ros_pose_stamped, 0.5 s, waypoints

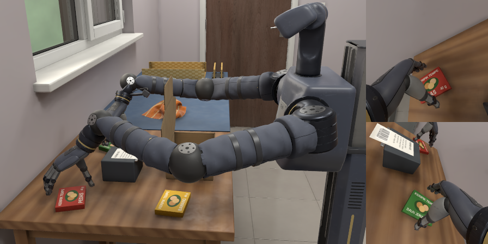R 705 -157 832, 0 0 -100, 48 88 0, 96, tips 15 -12 123, 21 106 124, 4 106 125, -13 107 122, -28 104 102. L 742 202 825, 0 0 -100, -95 -31 0, 96, tips 15 12 123, 21 -106 124, 4 -106 125, -13 -107 122, -28 -104 102. Base. Camera 294 1116 1368, 11 -93 -34, -99 -11 -1
right_pose: {position: {x: 0.7053, y: -0.1574, z: 0.8322}, orientation: {x: 0.247, y: 0.969, z: -0.001, w: 0.001}}
right_gripper: {position: 0.0960}
right_thumb: {thumb_x: 0.0150, thumb_y: -0.0121, thumb_z: 0.1231}
right_index: {index_x: 0.0211, index_y: 0.1057, index_z: 0.1242}
right_middle: {middle_x: 0.0040, middle_y: 0.1063, middle_z: 0.1253}
right_ring: {ring_x: -0.0125, ring_y: 0.1067, ring_z: 0.1216}
right_little: {little_x: -0.0282, little_y: 0.1044, little_z: 0.1022}
left_pose: {position: {x: 0.7417, y: 0.2020, z: 0.8254}, orientation: {x: -0.810, y: 0.587, z: 0.001, w: 0.002}}
left_gripper: {position: 0.0960}
left_thumb: {thumb_x: 0.0151, thumb_y: 0.0120, thumb_z: 0.1231}
left_index: {index_x: 0.0211, index_y: -0.1057, index_z: 0.1242}
left_middle: {middle_x: 0.0040, middle_y: -0.1062, middle_z: 0.1253}
left_ring: {ring_x: -0.0125, ring_y: -0.1069, ring_z: 0.1216}
left_little: {little_x: -0.0281, little_y: -0.1044, little_z: 0.1022}
base: {forward: 0.0000, left: 0.0000, turn_left: 0.000}

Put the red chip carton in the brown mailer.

right_pose: {position: {x: 0.7055, y: -0.1575, z: 0.8322}, orientation: {x: 0.247, y: 0.969, z: -0.001, w: 0.001}}
right_thumb: {thumb_x: 0.0149, thumb_y: -0.0120, thumb_z: 0.1231}
right_ring: {ring_x: -0.0126, ring_y: 0.1067, ring_z: 0.1216}
left_pose: {position: {x: 0.7431, y: 0.2012, z: 0.7965}, orientation: {x: -0.810, y: 0.586, z: 0.001, w: 0.002}}
